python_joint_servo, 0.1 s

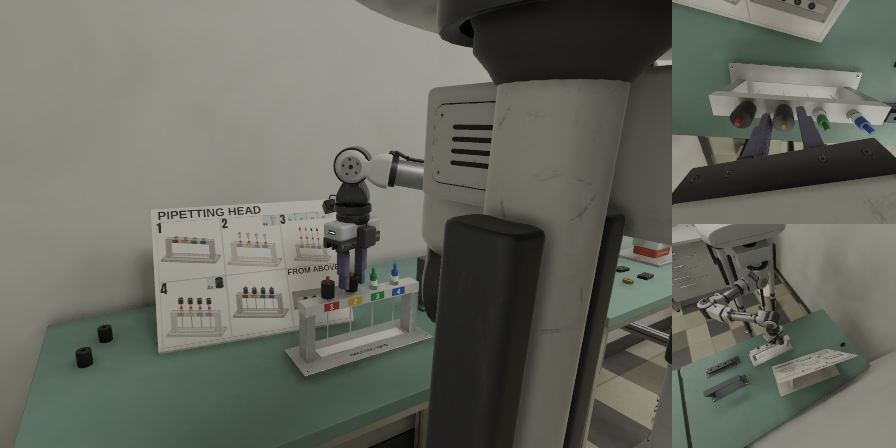R joints 77 92 -79 123 98 -98 -146, 623 -105 153, 0 0 -100, 23 -97 0, 35. Torso joints 640. Base. Camera 11 322 449, 82 -52 -24, -54 -84 1
arm.servo_j([1.340, 1.607, -1.375, 2.151, 1.708, -1.716, -2.553])
arm.gripper.move(0.035)
torso.move(0.640)
base.move(0.000, 0.000, 0.000)

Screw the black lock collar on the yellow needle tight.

arm.gripper.move(0.017)
